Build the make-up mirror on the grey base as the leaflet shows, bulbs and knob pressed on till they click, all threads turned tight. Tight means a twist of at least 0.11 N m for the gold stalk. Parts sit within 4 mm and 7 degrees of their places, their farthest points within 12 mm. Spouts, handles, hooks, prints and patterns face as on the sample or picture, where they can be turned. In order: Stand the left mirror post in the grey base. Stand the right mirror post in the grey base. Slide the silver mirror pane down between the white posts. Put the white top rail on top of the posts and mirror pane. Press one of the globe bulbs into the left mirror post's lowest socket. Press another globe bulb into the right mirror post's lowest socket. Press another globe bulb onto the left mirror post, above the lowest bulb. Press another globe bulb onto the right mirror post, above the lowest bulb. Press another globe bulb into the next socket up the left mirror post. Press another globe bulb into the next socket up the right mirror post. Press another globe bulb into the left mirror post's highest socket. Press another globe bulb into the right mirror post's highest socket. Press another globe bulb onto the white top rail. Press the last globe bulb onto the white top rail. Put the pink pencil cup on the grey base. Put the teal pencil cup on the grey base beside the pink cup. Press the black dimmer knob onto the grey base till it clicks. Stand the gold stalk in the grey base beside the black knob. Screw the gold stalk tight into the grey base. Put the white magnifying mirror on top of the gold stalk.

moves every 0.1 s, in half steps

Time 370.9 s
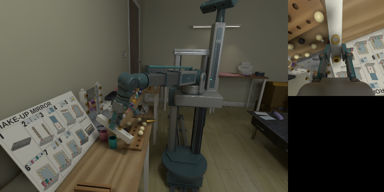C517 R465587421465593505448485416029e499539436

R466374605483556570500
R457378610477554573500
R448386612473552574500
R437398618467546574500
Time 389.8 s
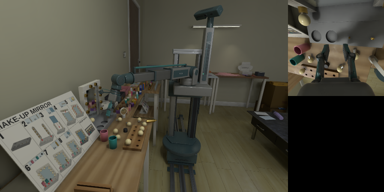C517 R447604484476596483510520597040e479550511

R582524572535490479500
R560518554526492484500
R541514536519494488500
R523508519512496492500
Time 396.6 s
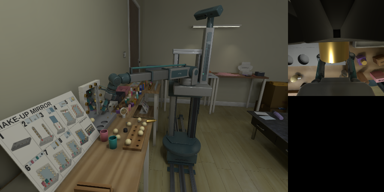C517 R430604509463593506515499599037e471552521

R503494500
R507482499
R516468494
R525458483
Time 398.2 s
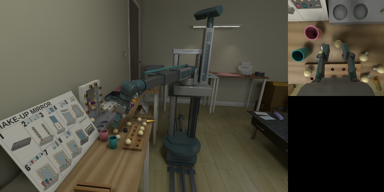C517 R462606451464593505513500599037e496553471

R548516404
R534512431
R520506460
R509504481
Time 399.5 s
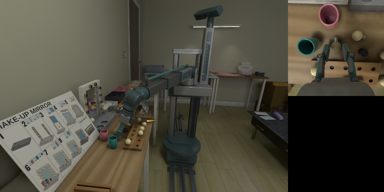C517 R466615439463593503508500600037e500562458

R494526500
R497512500500500500463
hold
hold
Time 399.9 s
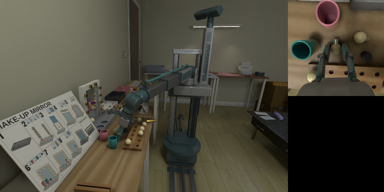C517 R465619439463593502507500600029e500565458

hold
hold
hold
R500498500
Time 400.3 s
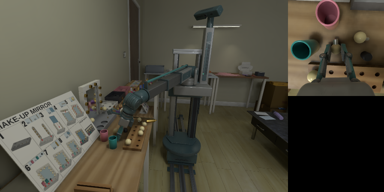C517 R465619439463593503507500600027e500565458

R500488500
R499476501
R494454508
R488438519500502500500
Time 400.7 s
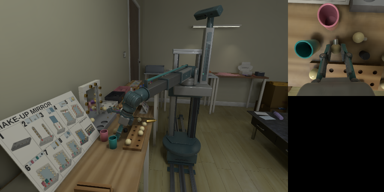C517 R465615439463593503507500600027e500562459

R471424540501506501500
R453422562501508501500
R430420575500510503500
R414424578500510503500
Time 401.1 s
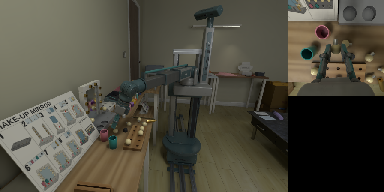C517 R458602448462592504511500599027e494550466

R395436572
R384452560501504501500
R382468546
R395478534500502500500
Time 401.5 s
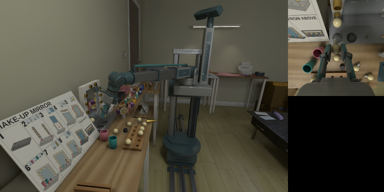C517 R439593459462592506514500599027e477542475

R421488521
R447496513
R471500507
hold
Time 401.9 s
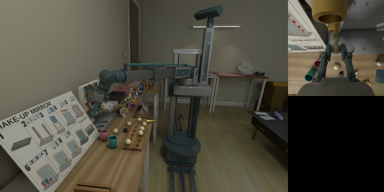C517 R428591462462592506515500599027e467541477

R497500500
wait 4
R501500499
hold
hold
R497500500500502497500
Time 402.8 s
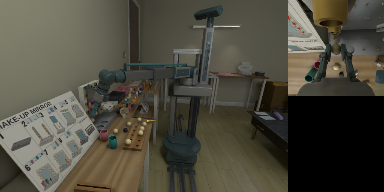C517 R428591462462592506515500599027e467541477

R493500501500502494500
R487500501
R484500501
R484500501499500499500
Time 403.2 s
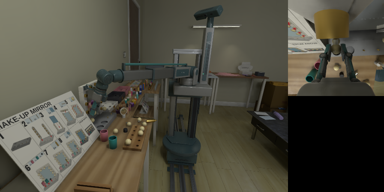C517 R426591462464593506516500599027e464540476

R483500502
R479498503499500496500
R474496505500500494500
R464494506499500490500
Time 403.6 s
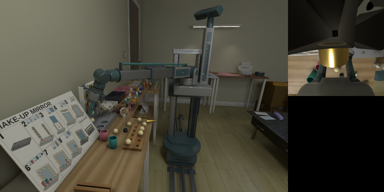C517 R422591462466594506516500599027e460540477

R460494507498500489500
R460492507498500489500
R460494507498500491500
R463496504
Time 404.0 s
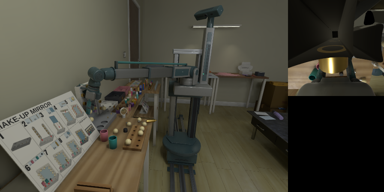C517 R420590463475597504516500599027e452537477

R467498503
R474500502500500508500
R483502499501500513500
R496504498502502517500
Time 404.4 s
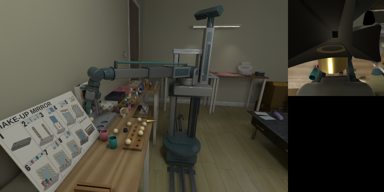C517 R419590463474596504515500599027e451537478

R509506498502502520500
R516508496502502517500
R517508498502502514500
R513506499
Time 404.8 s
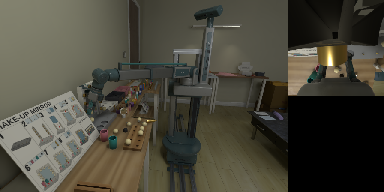C517 R421591463465593506516500599027e458539477

hold
R504502502500500500500
hold
hold
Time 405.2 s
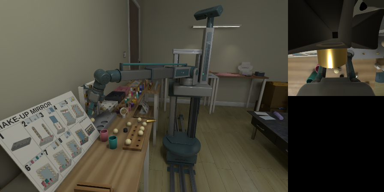C517 R422591463463593506516500599027e460540477

R501500499
hold
R501500499500500497510
hold
hold
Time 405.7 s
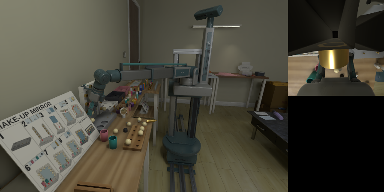C517 R423591462464593506516500599037e460540477

R499500501500500500500
R500498500
R503488500
R510476499
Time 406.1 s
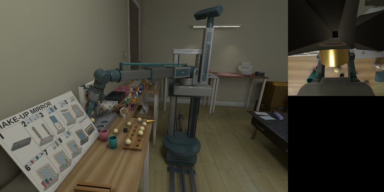C517 R423590462464593506516500599037e460540477

R521466500500502500500
R537464502500506500500
R555482507500514500500
R574506516500520500500
